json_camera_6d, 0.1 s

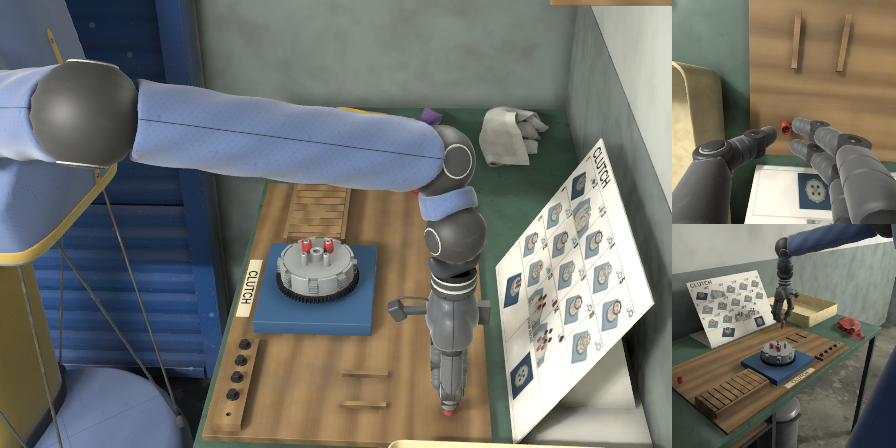R 160 231 1340, 3 83 55, 8 -55 83, 18, tips 0 -21 176, 15 19 178, -15 19 178. Base. Camera 1805, -3 -83 -56
{"arm": {"position": [0.160, 0.231, 1.340], "rotation": [-0.996, -0.015, 0.085, 0.080, -0.552, 0.830], "gripper": 0.018, "thumb": [0.000, -0.021, 0.176], "index": [0.015, 0.019, 0.178], "middle": [-0.015, 0.019, 0.178]}, "base": [0.000, 0.000, 0.000]}

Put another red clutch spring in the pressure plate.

{"arm": {"position": [0.160, 0.235, 1.342], "rotation": [-0.996, -0.015, 0.086, 0.080, -0.552, 0.830], "gripper": 0.018, "thumb": [0.000, -0.021, 0.176], "index": [0.015, 0.019, 0.177], "middle": [-0.015, 0.019, 0.178]}, "base": [0.000, 0.000, 0.000]}
